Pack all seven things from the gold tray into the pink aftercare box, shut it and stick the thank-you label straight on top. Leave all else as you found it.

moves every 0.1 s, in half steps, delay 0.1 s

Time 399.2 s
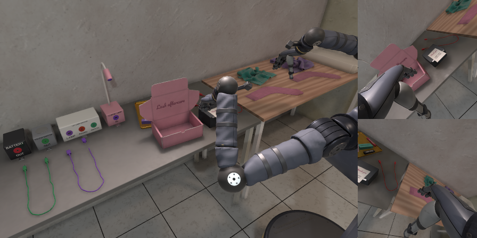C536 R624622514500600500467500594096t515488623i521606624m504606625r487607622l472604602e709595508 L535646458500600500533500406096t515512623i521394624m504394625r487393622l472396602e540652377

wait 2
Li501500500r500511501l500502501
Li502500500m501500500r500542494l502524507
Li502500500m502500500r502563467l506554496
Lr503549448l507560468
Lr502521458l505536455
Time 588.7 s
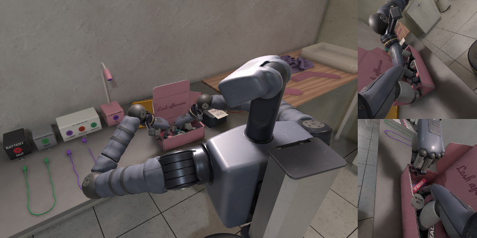C536 R500690477499600494401500513045t515516625i523578625m506574625r490540561l479539555e604645475 L476680462492599515413500452005t515462624i524444626m506442625r490457556l478458551e425663381

hold
Rr500501497l500501498
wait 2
Rt501512498i499494499r499501499l500501499
R499498502
R497498507
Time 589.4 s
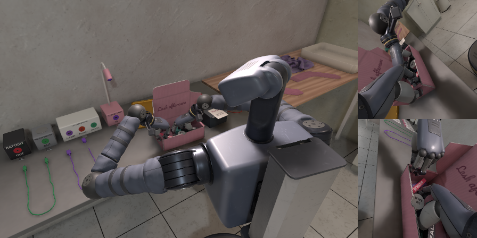C536 R500690477499600494401500513045t515516625i524578625m506574625r490541557l478541552e604645475 L476680462492599515413500452005t515462624i524444626m506442625r490457556l478458551e425663381

R496498511t500512498r500501499l500501499
R493500512
R492498514
R495498513
R496498509
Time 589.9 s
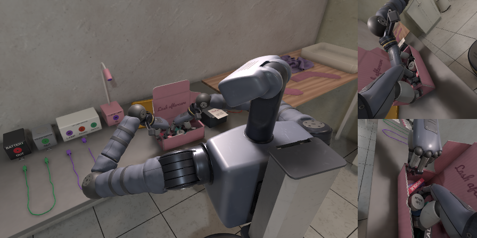C536 R499690480499600494401500513045t514516624i524578625m506574625r490542556l478542551e602645475 L476680462492599515413500452005t515462624i524444626m506442625r490457556l478458551e425663381

R498500506
hold
hold
hold
Rt500506499i500497500m500497499 Lt501490497i499506498m500504498
R500498500t501500500i500499500m500499500 Lt500501500i500501500m500501500
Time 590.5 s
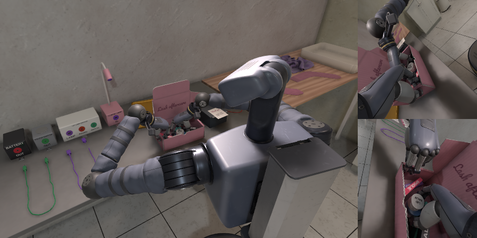C536 R498690481499600494401500513046t514515624i524578625m506574625r490542556l478542551e602645475 L476680462492599515413500452006t515463625i524443626m506442626r490457556l478458551e425663381

Rt500499500i500502500m500502500 Lt500501500i500498500m500498500
Rt500498500i500503500m500503500 Lt500502500i500497500m500497500
Rt500497500i500504500m500504500 Lt500503500i500496500m500496500
Rt500493500i500507500m500510500r500499502l500499501 Lt500508500i500492500m500493500r500501502l500501501
Rt500495500i500504500r500497503l501498505 Lt500514500i500486500m500487500r500503503l501502505
Rr500499506l500499503 Lm500490500r500502506l500501503
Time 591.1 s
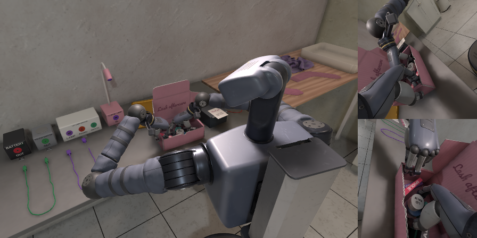C536 R498690481499600494401500513061t514509624i524585625m506584626r490541558l478541553e602645475 L476680462492599515413500452025t515473625i524433626m506432626r490459558l478459553e425663381

Rr500500504l501499505 Lr500501504l501502505
Rt501500500r500499503l501499504 Ll500501504
Rr500500502 Lr500500502
Rr500500502l500500502 Lr500500502l500500502
Rr500500502 L500498500r500500502
Rr500500502l500500501 Lr500500502
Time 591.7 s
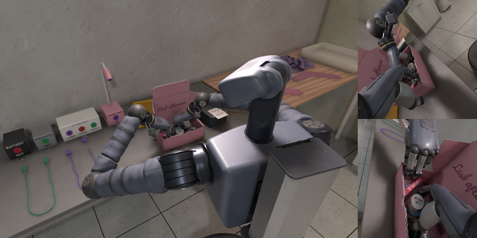C536 R498690481499600494401500513062t515508624i524585625m506586626r490540564l479540559e602645475 L476680462492599515413500452038t514480625i524426626m506427626r490460563l478461559e425663381

R500498500 Lr500500502l501500501
R500496500
R500492500 L500498500
R501484498 L500496500
R501478498 L502490501
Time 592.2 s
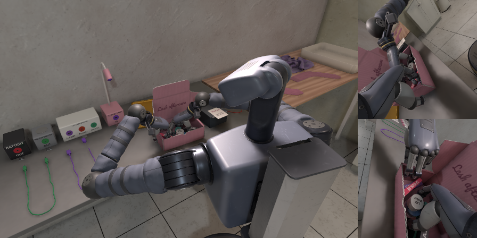C536 R498689481499600494401500513062t515508624i524585625m506586626r490540565l479539559e602644475 L476680462492599515413500452038t514480625i524426626m506427626r490460566l479461560e425663381

R500476500 L503484499
R502468501 L503474499500498500500
R500454500 L502462501500496500500
R506440502501500503500 L507464505501490503500
R514434503502500507500e519468505 L516478513502480505500
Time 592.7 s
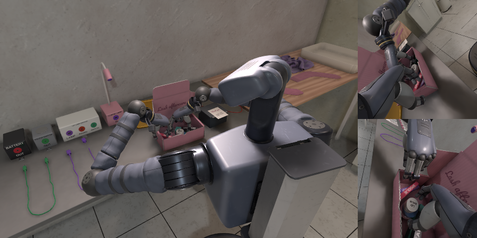C536 R498679481499600494401500513062t515508624i524585625m506586626r490540565l479539559e602639476 L476673462491598515414500450038t514480625i524426626m506427626r490460566l479461560e425660384

R531444510503500514500 L522490515502472505500
R548462514504498523500 L526496516504470506500
R560478517504498529500 L524498516504468506500
R561482519505498532500 L523500518504468506500
R560484523506498530500 L517502517504470506500
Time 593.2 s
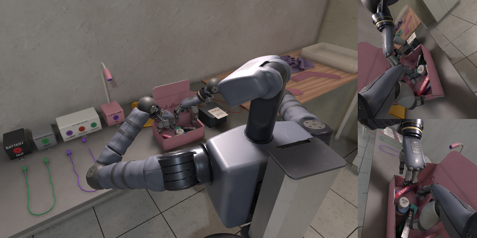C536 R508668485480598498403480512062t515508624i524585625m506586626r490540565l479539559e622641474 L482671466482597514430498429038t514480625i524426626m506427626r490460566l479461560e428662392

R557486524506496530500 L512504518505470504500
R556488528505496532500 L507508516503470503500
R556488532505498532500 L502508518502470505500
R553490534506498530500 L499510519504470506500
R550490532506498528500 L493512517504472506500
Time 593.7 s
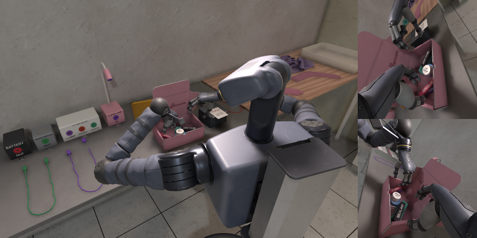C536 R523663492453588502412453508062t515508624i524585625m506586626r490540565l479539559e641651465 L483673471474596511453498412038t514480625i524426626m506427626r490460566l479461560e432664399

R540492529504498523500e535528471 L490512513502476505500
R529496520502498518500e521520480 L494508510500484504500
R515498512503500510500 L497504507501490503500
R505500504
hold
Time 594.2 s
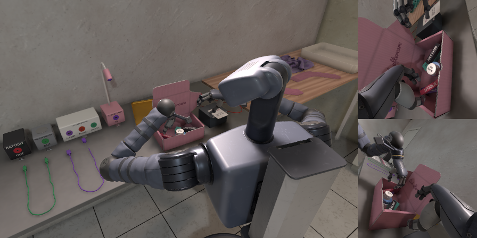C536 R530662498439579505421439505062t515508624i524585625m506586626r490540565l479539559e647655460 L482675474469595508468498405038t514480625i524426626m506427626r490460566l479461560e434665401

hold
hold
R500500500499498502500t500505500i500496500m501496500 L498510499
R501498503i500495500m501495500 L497520497
R502500505499500502500t500505500i500495500m500495500 L497530497
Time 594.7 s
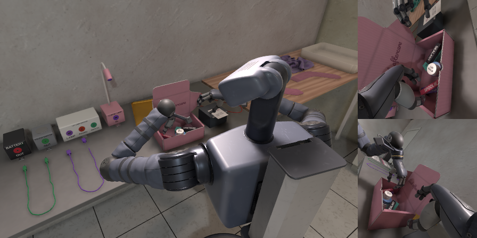C536 R530662498438579504422438505057t515511624i524583625m506583626r490540565l479539559e646656460 L482676474469595508468498405038t514480625i524426626m506427626r490460566l479461560e434666400

R505500508500500504500t500504500i500495500m500495500 L498538499
R508500512500500506500t500504500i500495500m500495500 L500544500
R511498517501500509500t500504500i500495500m500495500 L500544500
R510498519500498511500t500504500i500495500m500494500 L500538500
R511498521500498511500t500504500i500495500m500494500 L500528500
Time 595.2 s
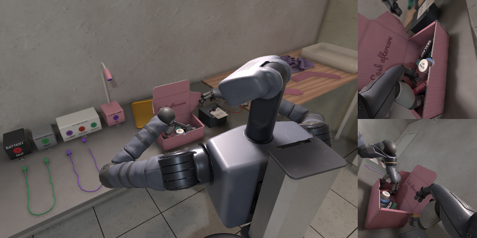C536 R532661501434575504425434505043t515517624i524575625m506575626r490540565l479539559e646660459 L481687474469595508468498405038t514480625i524426626m506427626r490460566l479461560e434670395

R514496525500500511500t500504500i500495500m500494500 L501518503
R516496525501500513500t500504500i500495500m500494500 L504510506
R514498525501500513500t500504500i500495500m500494500 L507506509
R513498527499498513500t500504500i500495500m500494500 L508502512
R513498527499498513500t500504500i500495500m500494500 L506500513
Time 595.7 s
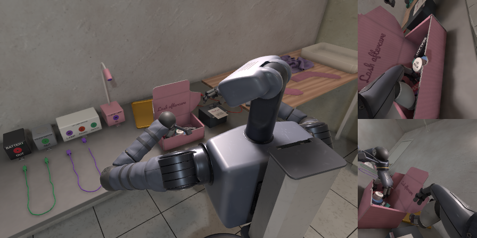C536 R535660508426567504433426504028t515523624i524567625m506565626r490540565l479539559e643666457 L482691475469595508468498405038t514480625i524426626m506427626r490460566l479461560e435671396

R513498522502500511500t500505500i500495500m500494500 L501498513
R512498520502500511500t500505500i500495500m500494500 L498498512
R509498516501500509500t500505500i500495500m500494500 L493498512
R508500514500500506500t499505500i500495500m500494500 L489500513
R505498510500500504500t499505500i500495500m500494500 L484500513
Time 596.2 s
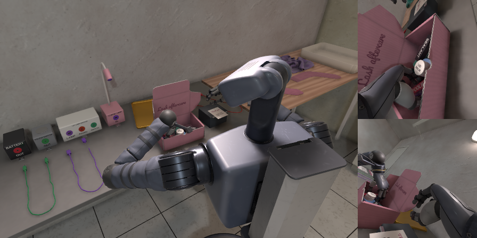C536 R538659514420559504441419503012t516530624i524559626m506556626r490540565l479539559e640670456 L482690479469595508468498405038t514480625i524426626m506427626r490460566l479461560e436671398

R503498508500498504500t500505500i500494500m500495499 L485500511
Rt500505500i500494500 L487500510
R501500503t500505500 L493500506
Rt500505500
Rt500506500
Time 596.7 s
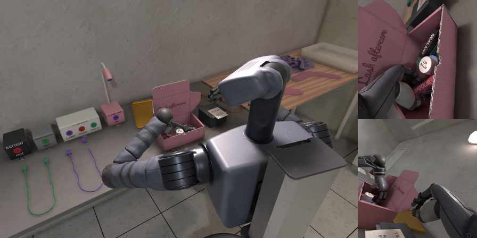C536 R539659515418557503443418502000t515538625i524551626m506550625r490540565l479539559e639670456 L479691481469595508468498405038t514480625i524426626m506427626r490460566l479461560e436670398

Rt500503499i499498499m500499500
Rt501513495i498494497m499494497r500501499l500500499
R496500509t502516493i498492497m499492496r500500497l501500497 L501500498503498499500
R490502520t501507498i499497499m500497499r500500497 L499502497505496498500
R480502540t500502500i500499500m500499500r500500497l501500497e467486524 L499504497510496497500
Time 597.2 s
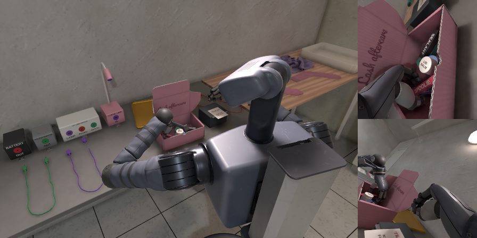C536 R538659517418557503443418502000t515543623i524549625m506549625r490540563l479539558e637670457 L479690481470595509469499405038t514480625i524426626m506427626r490460566l479461560e435671397

R470502555500502500500r500500497l500500498 L498504495512494496500
R456502552t500503499r500501498l500500498 L498506495510494497500
R443504536m500499499l500501499 L499508497507496498500
R438502510r500501500 L501508498
R444500489i499498499l500500501 L500512500t501499500
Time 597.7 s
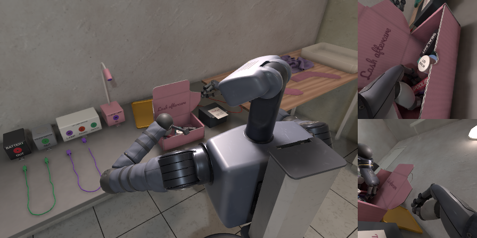C536 R527660528418557503443418502000t515541624i524550625m506550625r490541560l479540555e622667465 L479692480471595516473508404039t514480625i524426626m506427626r490460566l479461560e435673393

R458500481 L500514500
R473500487 L497514501t503500500i500501499
R487502495 L497514501t504500500
Rl500500499
L497514501t505500500
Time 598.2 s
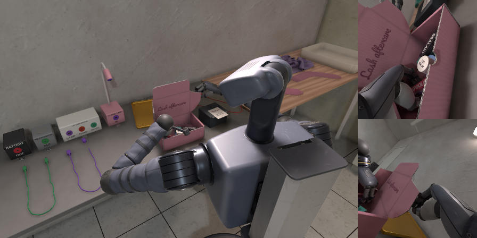C536 R519660524418557504443418502000t515541624i524550625m506550625r490541561l478540555e620668464 L479692480471594516473508404038t512480624i524427625m506427626r490460566l479461560e435673393

hold
Lt506499501
hold
R498502506 Lt507499501
hold
Lt507500501
Lt507500501
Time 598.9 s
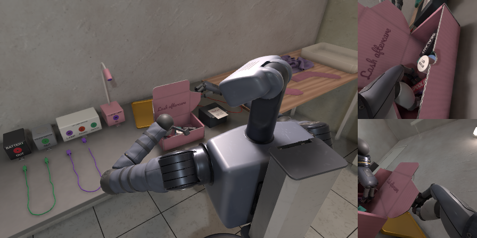C536 R519660525418557504443418502000t515541624i524550625m506550625r490541560l478540555e619668465 L479692480471594516473508404038t514480625i524427625m506427626r490460566l479461560e435673393

Lt508500501
hold
R500502500 L497518501
R501502496 L498522499t508499500
R505502487 L498526499
R509502478498502499500e532504489 L499528502t509500500
R513504473e540506485
R514504469500502500500
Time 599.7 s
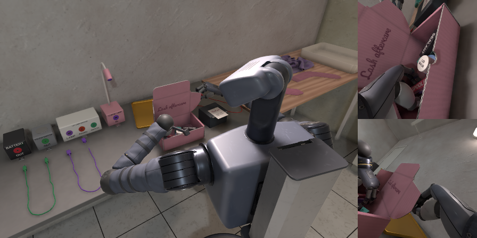C536 R521660520418557504443418503000t515541624i524550625m506550625r490541560l478540555e625669462 L479692480471594516473508404038t513480624i524427625m506427626r490460566l479461560e435673393

R513506466500504500500 Lt510499501
R513506466500504500500 Lt511499501
R511506466500504500500t501509497i499496498m499496498l501500501
R506506464500506500500t502518492i497491496m499491495l501500500 Lt512499501
R497506464500506500500t503520491i497491496r500501498l500501498
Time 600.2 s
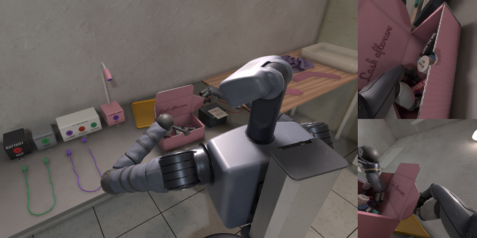C536 R525661511418557508443418505000t515542624i523549625m506549625r490541561l479540555e635672457 L479692480471594515473507404038t513480624i524427625m506427626r490460566l479461560e435673393

R488506465498506499500t503523489i497490495m499490494 Lt512498501
R484504470498504499500t504526487i497488494m498488493r500501497l500501498e517494496
R485502479t505529485i497487494m498487492l500501498e511492500 Lt513498500
R489500489500500500500t505532482i496485493m498485491r499501498
R493502497t506535479i496483491m497484490 Lt513498500
